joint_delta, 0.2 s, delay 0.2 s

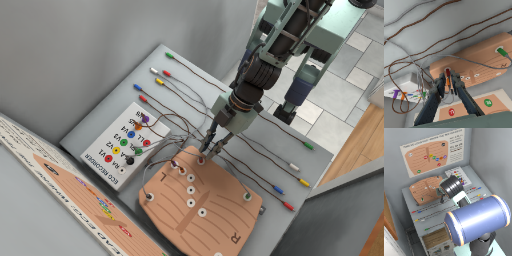R joints -29 34 -24 119 -10 -4 33, 605 29 92, 57 -11 -82, 20 98 1, 17. Torso joints 394. Base. Camera 800 171 828, -28 -28 -92, -61 79 -5

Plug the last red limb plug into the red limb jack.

R489408505508457632438500 B500500500
